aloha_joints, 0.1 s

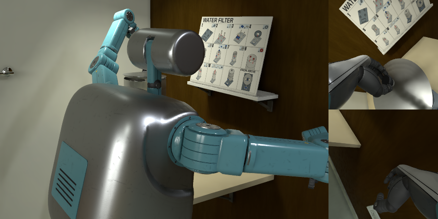R joints 96 30 -90 77 -117 52 -146, 686 -128 72, 0 0 -100, 93 36 0, 20, tips 16 23 106, 17 72 108, 6 43 74. L joints 141 69 -71 48 78 -107 -25, 464 624 417, -7 0 -100, -100 5 7, 26, tips 16 -25 124, 24 -66 125, 6 -65 125. Torso joints 167. Base. Camera -395 -864 618, 53 82 -23, 84 -54 1
[2.467, 1.211, -1.246, 0.846, 1.356, -1.870, -0.428, 0.27, 0.016, -0.025, 0.124, 0.024, -0.066, 0.125, 0.006, -0.065, 0.125, 1.676, 0.517, -1.566, 1.343, -2.038, 0.905, -2.546, 0.21, 0.016, 0.023, 0.106, 0.017, 0.072, 0.108, 0.006, 0.043, 0.074, 0.167, 0.000, 0.000, 0.000]

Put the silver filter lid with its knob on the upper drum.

[2.449, 1.216, -1.242, 0.854, 1.368, -1.858, -0.424, 0.11, 0.018, -0.054, 0.114, 0.021, -0.050, 0.119, 0.006, -0.054, 0.121, 1.676, 0.518, -1.566, 1.343, -2.038, 0.905, -2.546, 0.21, 0.016, 0.023, 0.106, 0.017, 0.072, 0.108, 0.006, 0.044, 0.073, 0.168, 0.000, 0.000, 0.000]
